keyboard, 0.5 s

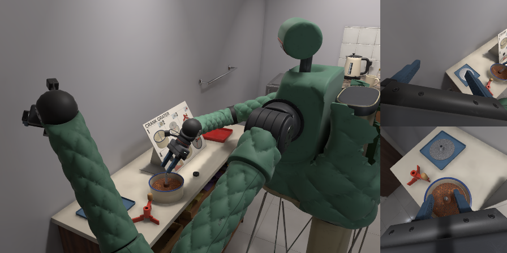R -109 693 1162, -55 79 -28, -46 0 89, 49. L -402 338 798, -47 51 72, 88 35 33, 110. Camera 834, 0 39 92, 100 0 0

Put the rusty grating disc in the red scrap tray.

R> f50 l1
